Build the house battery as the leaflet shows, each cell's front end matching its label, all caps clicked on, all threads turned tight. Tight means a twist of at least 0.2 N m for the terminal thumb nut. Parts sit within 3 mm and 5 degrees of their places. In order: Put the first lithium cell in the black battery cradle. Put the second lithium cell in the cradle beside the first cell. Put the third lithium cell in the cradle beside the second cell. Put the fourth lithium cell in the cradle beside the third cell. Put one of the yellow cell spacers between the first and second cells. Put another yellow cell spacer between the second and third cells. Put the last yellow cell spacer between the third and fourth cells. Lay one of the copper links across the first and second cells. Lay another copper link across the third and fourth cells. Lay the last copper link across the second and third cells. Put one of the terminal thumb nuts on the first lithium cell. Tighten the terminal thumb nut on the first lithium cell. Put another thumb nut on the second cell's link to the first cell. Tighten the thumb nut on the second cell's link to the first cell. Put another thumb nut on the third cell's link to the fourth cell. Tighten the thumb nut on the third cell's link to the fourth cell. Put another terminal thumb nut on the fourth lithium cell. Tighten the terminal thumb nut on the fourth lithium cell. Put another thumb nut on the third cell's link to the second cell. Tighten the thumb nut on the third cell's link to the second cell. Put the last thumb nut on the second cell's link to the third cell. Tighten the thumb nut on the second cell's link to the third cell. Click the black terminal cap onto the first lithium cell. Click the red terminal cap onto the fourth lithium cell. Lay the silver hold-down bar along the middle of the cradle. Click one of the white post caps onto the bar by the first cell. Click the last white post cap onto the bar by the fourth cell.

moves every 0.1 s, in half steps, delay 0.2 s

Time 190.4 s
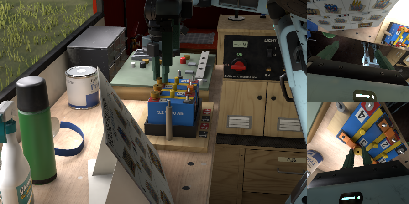C523 R505634609500600501570500429023e541579678 L511585515501600500518500598110e566537463

R500500500499614498500
R500500500500616500500e500490500
R500500500500616500500
R500500500500614500500
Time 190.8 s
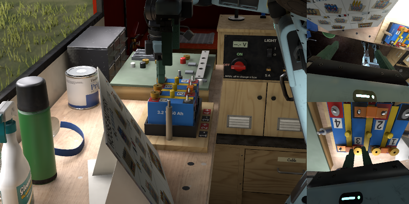C523 R505634609500600501500501400023e541578678 L511585515501600500518500598110e566537463

R500498500499616498500e502490499
R500498500499616498500
R500498500500616500500
R500498500500614500500e502488499
